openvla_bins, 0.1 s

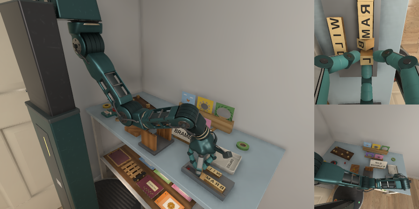R 161 241 634, -1 91 42, -98 8 -20, 19, tips 0 -20 152, 18 10 152, -11 6 152. Camera 538, 2 -91 -42

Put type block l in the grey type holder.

128 131 129 128 128 128 6 128 128 128 128 128 128 128 128 128
